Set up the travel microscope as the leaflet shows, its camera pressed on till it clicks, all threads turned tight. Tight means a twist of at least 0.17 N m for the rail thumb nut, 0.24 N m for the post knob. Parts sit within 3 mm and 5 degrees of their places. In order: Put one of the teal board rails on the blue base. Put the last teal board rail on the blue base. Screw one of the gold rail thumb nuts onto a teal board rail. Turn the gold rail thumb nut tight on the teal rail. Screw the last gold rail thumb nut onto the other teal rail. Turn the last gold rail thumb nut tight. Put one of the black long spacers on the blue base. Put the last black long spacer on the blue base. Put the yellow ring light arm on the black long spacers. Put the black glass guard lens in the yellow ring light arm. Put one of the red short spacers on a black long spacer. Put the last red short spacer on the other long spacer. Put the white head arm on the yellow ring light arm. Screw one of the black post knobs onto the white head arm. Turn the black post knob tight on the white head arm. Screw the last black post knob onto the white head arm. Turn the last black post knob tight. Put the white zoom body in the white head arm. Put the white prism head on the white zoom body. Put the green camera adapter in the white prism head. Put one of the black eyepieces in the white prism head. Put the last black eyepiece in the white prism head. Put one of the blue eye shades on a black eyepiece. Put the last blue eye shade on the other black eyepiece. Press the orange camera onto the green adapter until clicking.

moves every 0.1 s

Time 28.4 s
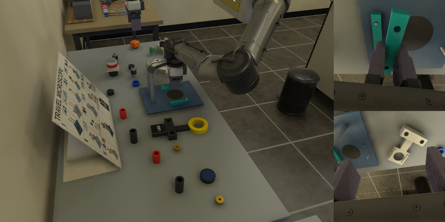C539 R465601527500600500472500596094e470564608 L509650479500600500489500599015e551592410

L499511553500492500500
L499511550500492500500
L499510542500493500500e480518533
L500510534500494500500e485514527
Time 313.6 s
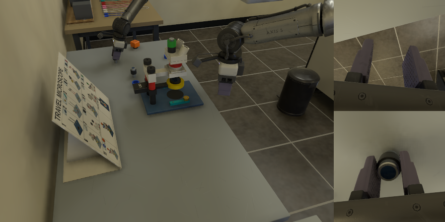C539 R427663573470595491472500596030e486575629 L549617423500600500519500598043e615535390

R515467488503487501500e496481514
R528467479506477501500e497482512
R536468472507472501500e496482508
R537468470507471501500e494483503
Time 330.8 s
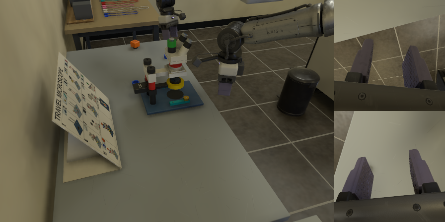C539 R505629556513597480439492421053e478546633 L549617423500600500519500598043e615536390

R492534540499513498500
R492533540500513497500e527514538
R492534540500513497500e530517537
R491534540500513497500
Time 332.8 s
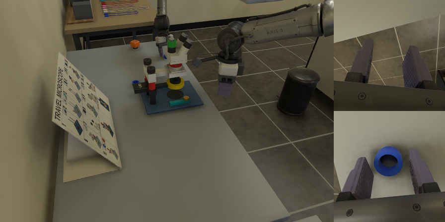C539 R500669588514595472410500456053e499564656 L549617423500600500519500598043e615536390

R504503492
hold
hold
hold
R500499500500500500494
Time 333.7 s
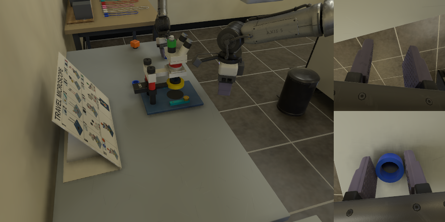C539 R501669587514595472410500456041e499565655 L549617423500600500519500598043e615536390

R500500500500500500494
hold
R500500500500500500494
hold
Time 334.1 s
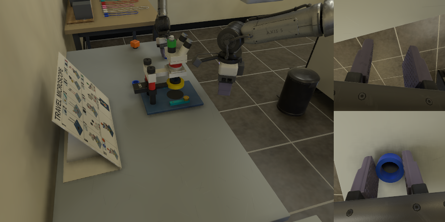C539 R501669587514595472410500456036e499565655 L549617423500600500519500598043e615536390

R500500500500500500494
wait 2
R500489499
R500477496500499501500
R499467487500496503500
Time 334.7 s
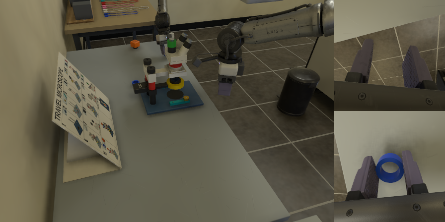C539 R501663586513595472411499455036e499563657 L549617423500600500519500598043e615536390

R499462476500493505500
R499459468500492506500
R499459465499491506500
R499460466499490506500e482489485
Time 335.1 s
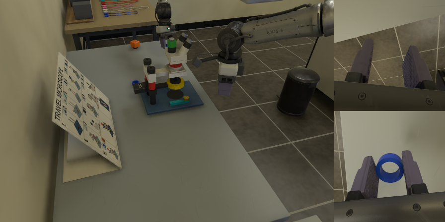C539 R501646573508596473417491444036e496559656 L549617423500600500519500598043e615536390

R498460466500490506500e480490481
R498459466501491506500e479490479
R499459465500491506500
R499459466500490507500
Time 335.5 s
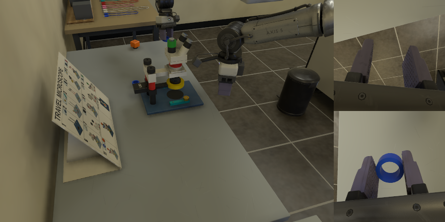C539 R500629558503597474427484433036e487555647 L549617423500600500519500598043e615536390

R499460466501490507500
R499460466501491506500
R499459466501491506500
R499459466501490506500e478476462
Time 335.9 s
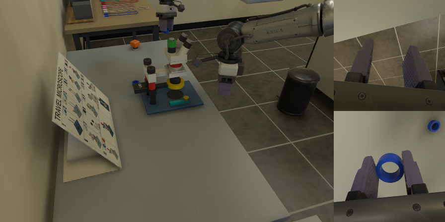C539 R500611544497597476439479424036e478548633 L549617423500600500519500598043e615535390

R499460465501490506500e479472459
R501461464501490506500e482473457
R505463463501490507500
R512469461502489507500
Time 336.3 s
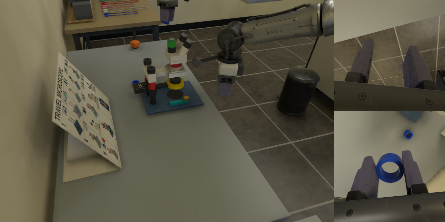C539 R501595529491597477453475415036e470537615 L549617423500600500519500598043e615535390

R518477458502489507500
R526487458502489507500
R531496460502490507500
R533502463502490506500
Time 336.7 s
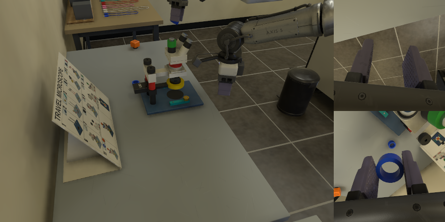C539 R513591512485596478469474408036e468533588 L549617423500600500519500598043e615535390

R531504467502491505500
R526505473501493504500
R520506478501495503500
R511508484501496502500
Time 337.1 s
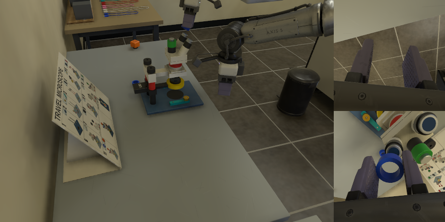C539 R522593502482596478479475406036e472534567 L549617423500600500519500598043e615535390

R504508490
R500506496500499501500
hold
R500500500
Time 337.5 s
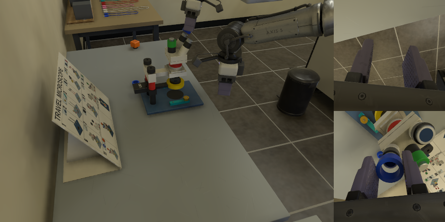C539 R523595500480596478482475405036e473535564 L549617423500600500519500598043e615535390

hold
R500500500
R499503499
R498507499
R497508499
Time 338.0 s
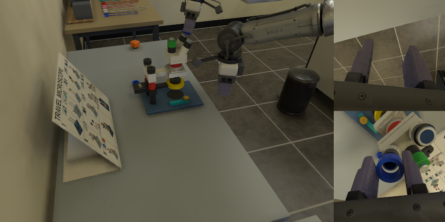C539 R523597499480596478482475405036e473536564 L549617423500600500519500598043e615535390

R497507499
R496506499
R496506499
hold
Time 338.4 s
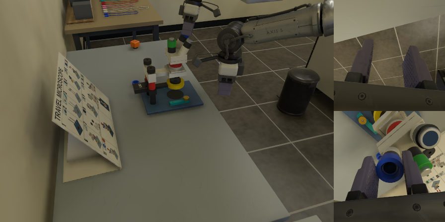C539 R521600499481596478482475405036e473538564 L549617423500600500519500598043e615535390

hold
hold
R500500500500500500517
hold
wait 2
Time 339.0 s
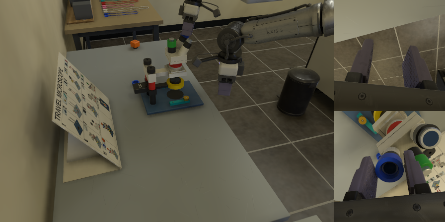C539 R521600499481596478482475405044e473538565 L549617423500600500519500598043e615535390

hold
hold
R500494501
R501482504500501499500
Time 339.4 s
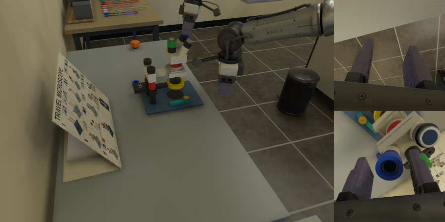C539 R521598499481596478482475405053e473537565 L549617423500600500519500598043e615535390

R492474509498503497500
R475472513496507494500
R461485516494511491500
R456507516492513489500e492511559
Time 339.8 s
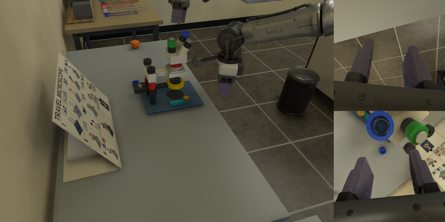C539 R510590504487596474468471410053e469533579 L549617423500600500519500598043e615535390

R459528515492513488500e497525555
R464538513493512488500e502533546
R468544512495512489500
R469546511495512489500
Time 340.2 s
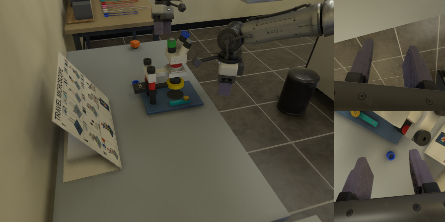C539 R495606510498594467447471420053e469545599 L549617423500600500519500598043e615535390

R470545511495511489500
R470545512495511489500
R469545511495511489500
R469545511496511489500
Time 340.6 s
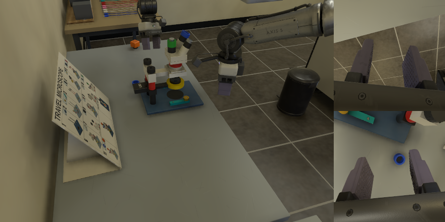C539 R482625514508591460431476432053e473558610 L549617423500600500519500598043e615535390

R469545511497511489500
R470545511497511488500
R470545511497510488500
R470545511497510488500
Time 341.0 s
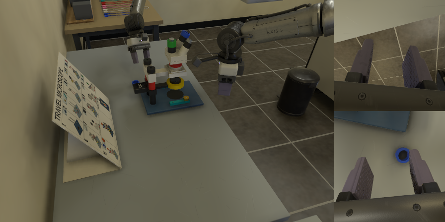C539 R469644519518587454418487444053e478569613 L549617423500600500519500598043e615535390

R471542510497510489500
R473539509498509490500e511525488
R478532508498507491500e509520486
R484523505499505493500
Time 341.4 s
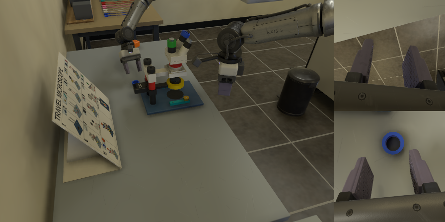C539 R459659522525582449411498454053e482580608 L549616423500600500519500598043e615535390

R491514504500503496500
R496506502
hold
hold
hold
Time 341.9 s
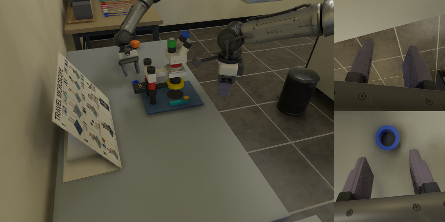C539 R457662523526582449410500456053e484582606 L549617423500600500519500598043e615535390

R502506495
R505511490
R508513484
R509512481
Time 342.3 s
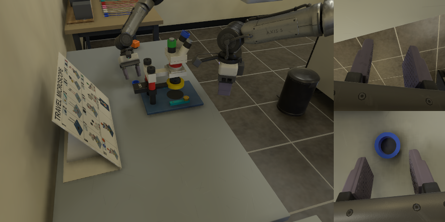C539 R459665520526582449410500456053e485585602 L549617423500600500519500598043e615535390

R508509483
R506506486
R503503493
hold
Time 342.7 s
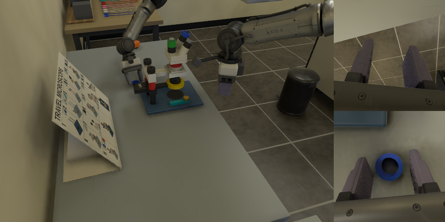C539 R462668513526582449410500456053e486587596 L549617423500600500519500598043e615535390

hold
hold
hold
R500500500500500500494
hold
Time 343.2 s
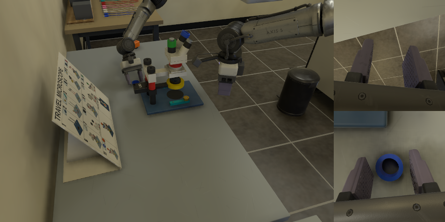C539 R462668513525582449410500456053e486587597 L549617423500600500519500598043e615535390

R500500500
hold
R500500500500500500494
hold
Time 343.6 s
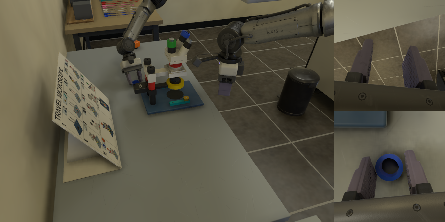C539 R462668513525582449410500456042e486587597 L549617423500600500519500598043e615535390

R500500500500500500494
hold
R500500500500500500494
hold
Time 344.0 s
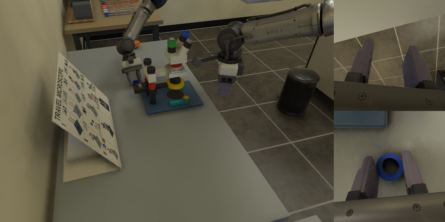C539 R462668513525582449410500456035e486587597 L549617423500600500519500598043e615535390

R500500500500500500494
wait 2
R501488499
R503475498500498501500
R509463496501494505500e483473515
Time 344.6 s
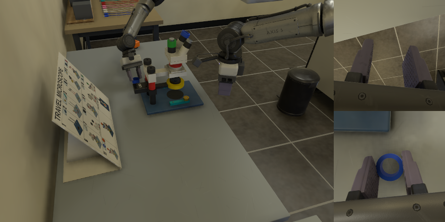C539 R463661513525583449411499454035e484584599 L549617423500600500519500598043e615535390

R518456493502489508500
R523453490503486509500
R525453490503485509500
R525452489503485509500
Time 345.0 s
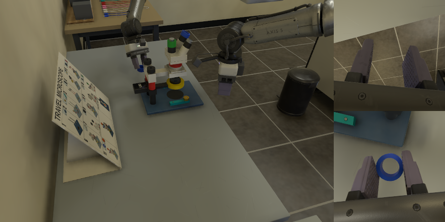C539 R472642509522588457423489438035e477571603 L549617423500600500519500598043e615535390

R524452490503484509500e486466494
R524452490504484509500e486463489
R524452489504484508500
R525453489504484508500
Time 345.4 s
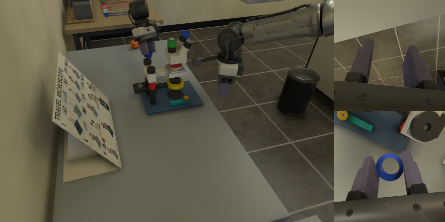C539 R482622505519592467441484421035e471556599 L549617423500600500519500598043e615536390

R525452489504483507500
R525452489504483507500
R524452489504483506500e495465478
R524452490504484506500e497463476
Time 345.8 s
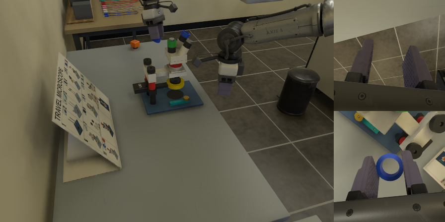C539 R493601501517596476463484408035e469542591 L549617423500600500519500598043e615535390

R525453490505483506500e499463474
R528456488505482505500e502466471
R532461486505481505500
R539474483506479505500
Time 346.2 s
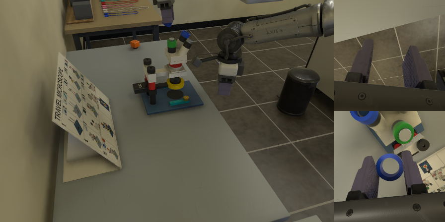C539 R505584496513598487490489401035e469528579 L549617423500600500519500598043e615536390

R544490481506478505500
R544507481506480504500
R540518483505483503500
R532522486504487502500
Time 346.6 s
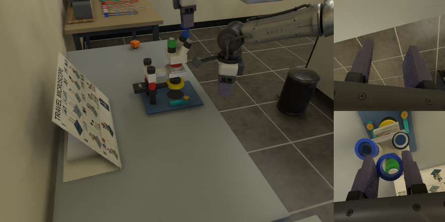C539 R523587489509600499518497402035e475526559 L549617423500600500519500598043e615536390

R524520488503490501500
R513516492502493500500
R506513495501496500500
R501508498
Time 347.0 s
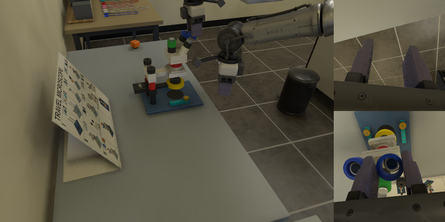C539 R528594486509600503527500404035e479531551 L549617423500600500519500598043e615536390

R500503499
hold
hold
R498503499e500498500
R496506499
